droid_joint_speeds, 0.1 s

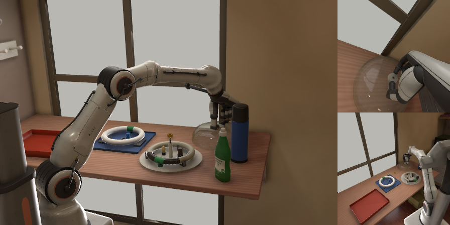R joints 26 35 67 -1 50 -34, 773 -284 826, -1 0 -100, 98 -20 -1, 17, tips 24 39 155, 25 90 156, 9 64 89, -14 61 79, -31 59 72. Torso joints 278. Base. Camera -749 -806 1433, 85 43 -31, 44 -90 -3

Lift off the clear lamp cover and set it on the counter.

[0.00, 0.00, 0.00, 0.00, 0.00, 0.00, 0.99, 0.000, 0.000, 0.000, 0.000, 0.000, 0.000, 0.000, 0.000, 0.000, 0.000, 0.000, 0.000, 0.000, 0.000, 0.000, 0.000, 0.000, 0.000, 0.00]
